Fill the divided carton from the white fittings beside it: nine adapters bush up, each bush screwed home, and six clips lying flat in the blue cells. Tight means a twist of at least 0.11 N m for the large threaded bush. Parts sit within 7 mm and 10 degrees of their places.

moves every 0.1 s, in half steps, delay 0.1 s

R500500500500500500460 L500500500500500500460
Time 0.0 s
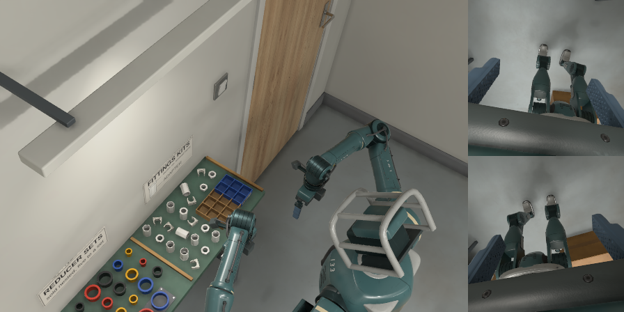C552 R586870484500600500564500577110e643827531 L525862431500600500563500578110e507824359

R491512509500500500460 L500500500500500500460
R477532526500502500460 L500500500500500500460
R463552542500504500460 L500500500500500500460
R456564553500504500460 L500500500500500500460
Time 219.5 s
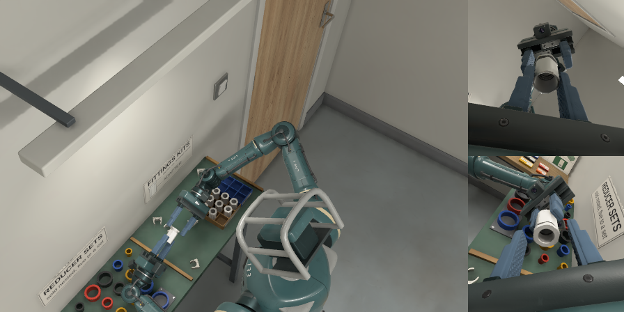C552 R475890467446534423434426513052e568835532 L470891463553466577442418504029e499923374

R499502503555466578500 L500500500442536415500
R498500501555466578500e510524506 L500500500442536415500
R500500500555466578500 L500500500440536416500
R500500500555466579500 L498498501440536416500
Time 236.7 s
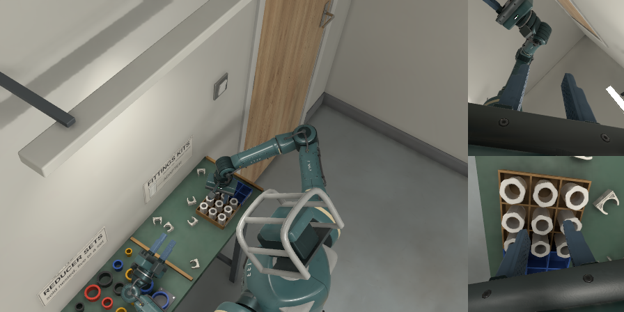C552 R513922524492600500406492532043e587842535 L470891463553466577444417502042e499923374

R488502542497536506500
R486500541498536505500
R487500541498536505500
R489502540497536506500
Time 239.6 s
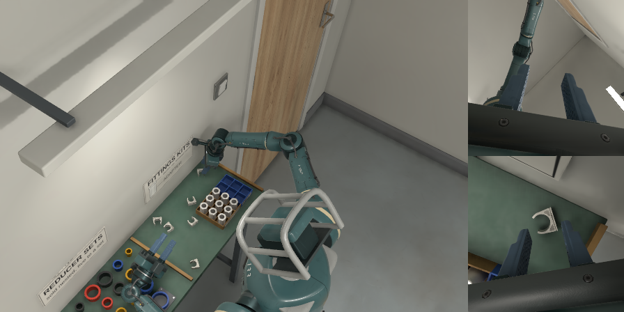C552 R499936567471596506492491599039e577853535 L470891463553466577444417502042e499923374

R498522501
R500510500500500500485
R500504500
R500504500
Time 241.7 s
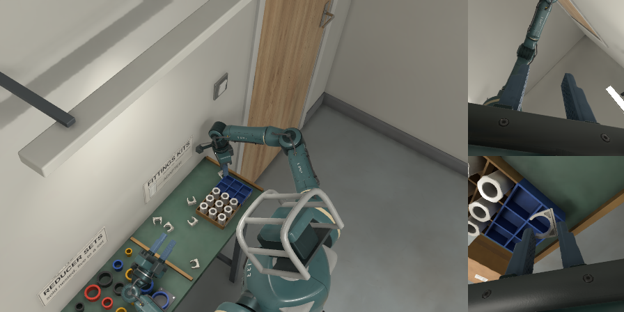C552 R522925556520597485467521592028e575846534 L470891463553466577444417502042e499924374

R507500496481424508500
R500500500479412516500
R498500501479408516500
R500502500479408516500
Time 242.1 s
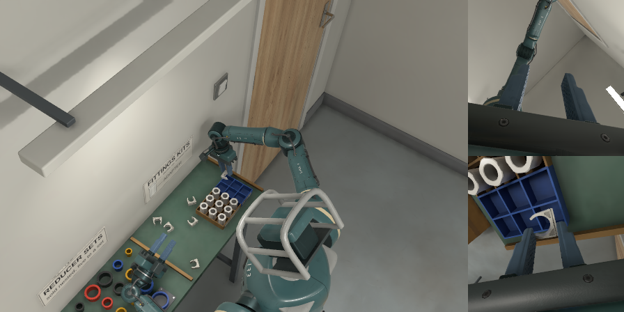C552 R523925556522596484419527551028e575848534 L470891463553466577444417502042e499924374

R500500500479410516500
R500500500479410516500e502498499
R500500500479408516500
R500500500479408516500
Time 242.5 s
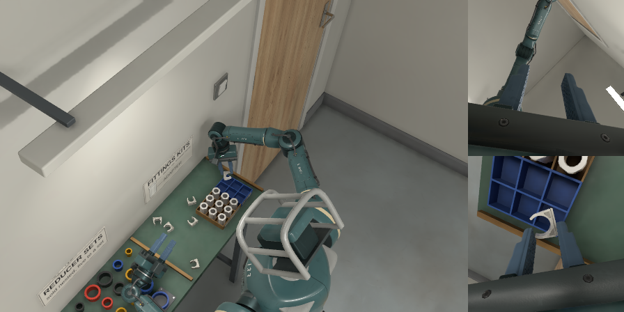C552 R523925556522596484403519483028e575848535 L470891463553466577444417502042e499924374

R500500500479408516500
R500500500479410516500
R500500500481416515500
R500500500487446509500
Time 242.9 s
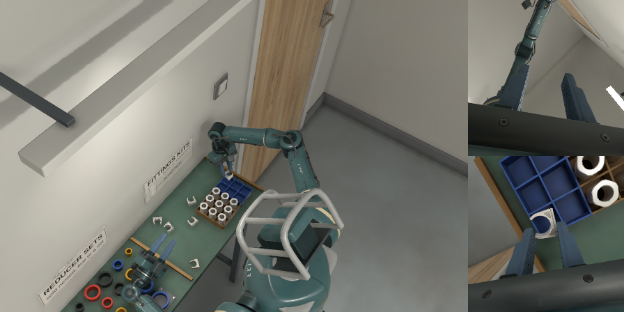C552 R523925556522596484435502424028e576850535 L470891463553466577444417502042e499924374

hold
hold
hold
hold
R500518500496498505500
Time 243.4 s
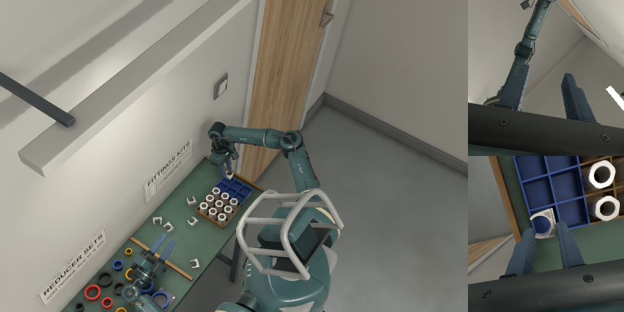C552 R523925556522596483441499419028e576850535 L470891463553466577444417502042e499924374

R498536501491498509500
R499542503490500507500
R498538501494500506500
R500526500
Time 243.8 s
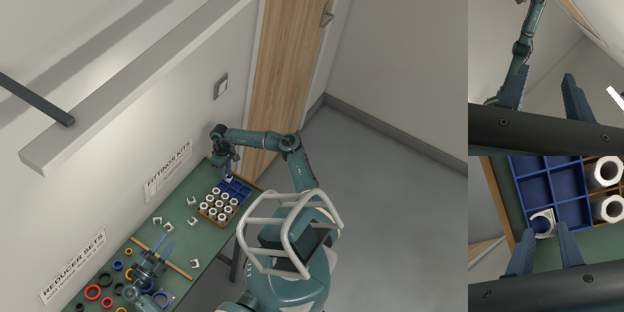C552 R522933556517596478442491419028e575855534 L470891463553466577444417502042e499924374

R500512500500500500510
R501502502500500500507
hold
hold
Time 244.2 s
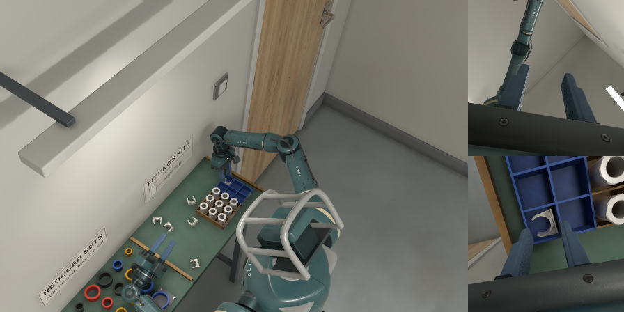C552 R522934556517596477442491419035e575855534 L470891463553466577444417502042e499924374

hold
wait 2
R499474498
R495448496500502500508
R480442483505512502500
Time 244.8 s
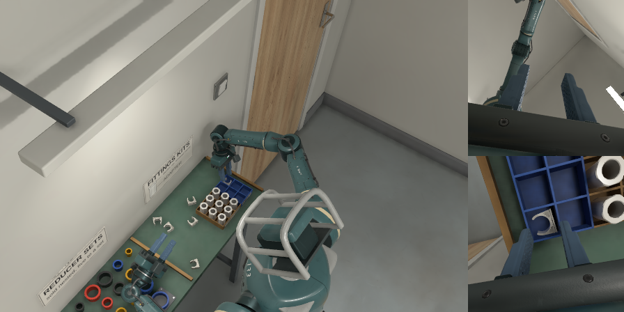C552 R522929556517596477441491419040e576853535 L470891463553466577444417502042e499924374

R461454469512520501500e499468498
R449474459514526501500e486474499
R444492455514530501500
R446502454513530502500
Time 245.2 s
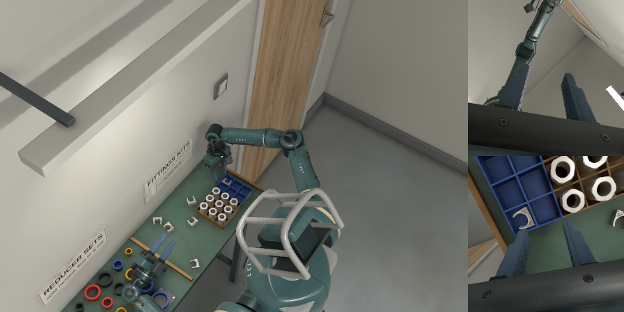C552 R512922548512598484427498431043e574848534 L470891463553466577444417502042e499923374

R448502453514530504500
R451504451514530506500
R455504449513530507500
R450508452513530507500
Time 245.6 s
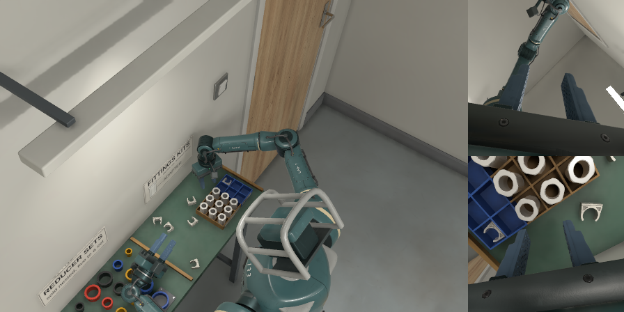C552 R501923537505600492414501449043e570846533 L470891463553466577444417502042e499923374

R445512459512530505500
R441516470509526504500
R446516483507520505500
R468510494505512504500
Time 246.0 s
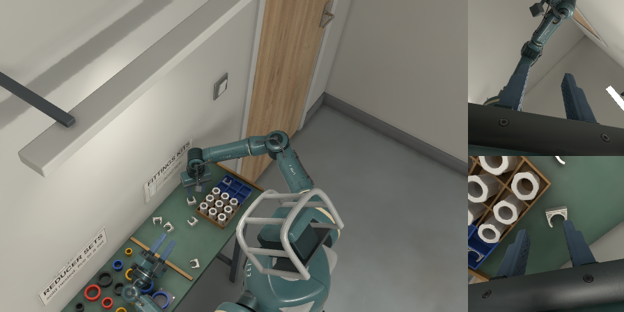C552 R489926530501600499406501467043e560847531 L470891463553466577444417502042e499923374

R490504498
hold
hold
R501514502
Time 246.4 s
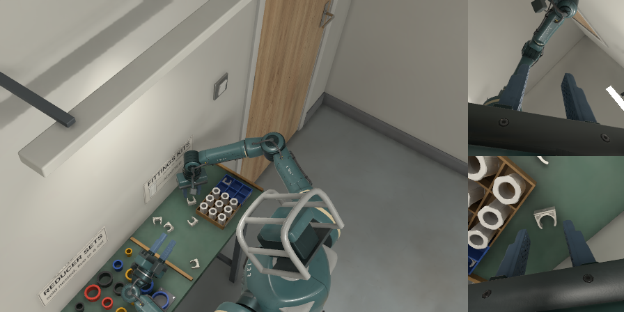C552 R488927530500600500405500469043e559848530 L470891463553466577444417502042e499923374

R501530502
R501544502
R501548502
R500544500500498500500
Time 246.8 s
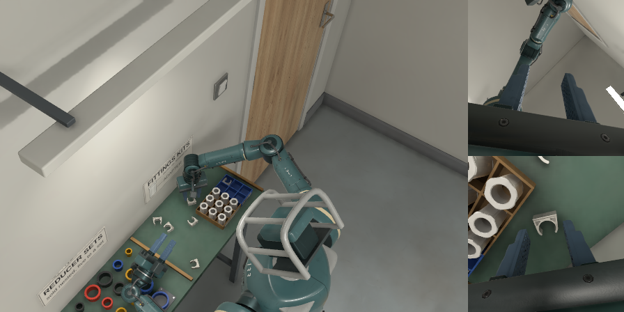C552 R488935530500600500405500469043e558852530 L470891463553466577444417502042e499923374

R500534500
R500522500
R502510499500500500486
R500502500
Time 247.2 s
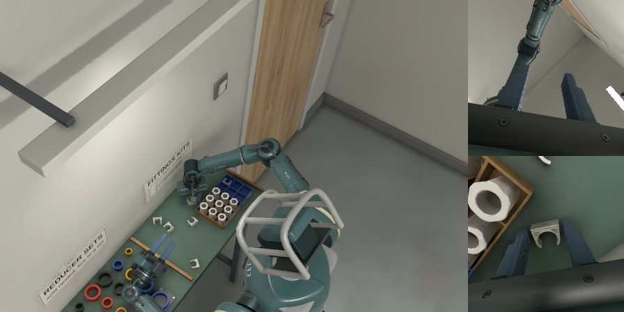C552 R488940530500600500405500468038e557855529 L470891463553466577444417502042e499923374

R500502500
hold
hold
R500472500e504478503
R503442501
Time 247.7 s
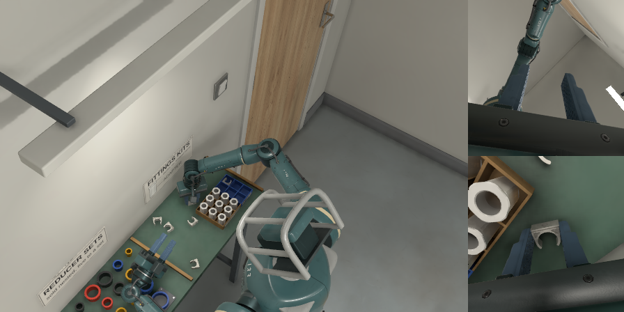C552 R488940530500600500405500468033e557853529 L470891463553466577444417502042e499924374

R512420505500506500500
R527420513498512501500
R555448527498522501500
R580484539500530500500
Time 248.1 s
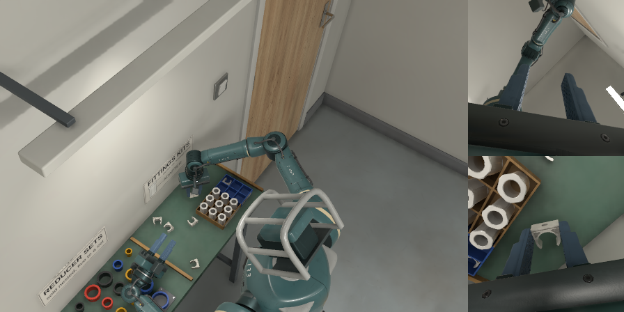C552 R492924532499600500403499474033e567845533 L470891463553466577444417502042e499924374

R591506547500534500500
R590510545500534500500
R580510539500530500500
R562508533499530498500
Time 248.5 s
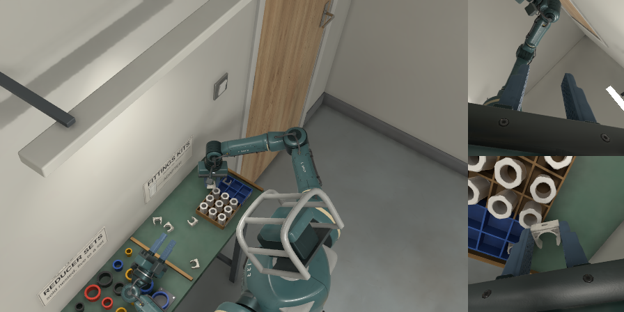C552 R511924542499600500400499499033e585846535 L470891463553466577444417502042e499924374

R535504520499542498500e525496500
R510500506502558499500e504494500
R499500498502566499500e497492499
R499502498500564500500
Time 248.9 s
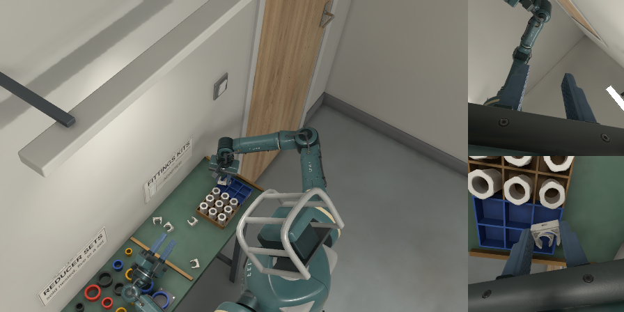C552 R518925545500600500406500535033e588845535 L470891463553466577444417502042e499924374

R500498500500540500500
R500498500500514500500
R500500500
hold
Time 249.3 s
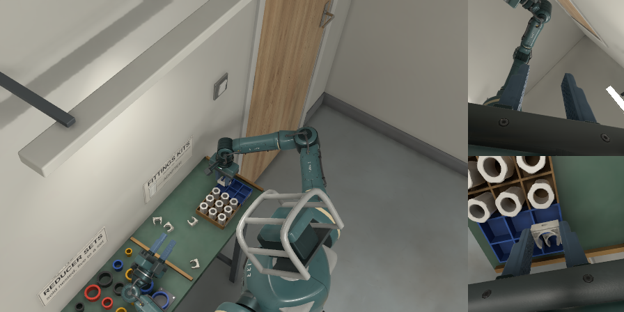C552 R518925545500600500418500557033e588845535 L470891463553466577444417502042e499924374

R500504500
R498518501
R497536499
R498546501
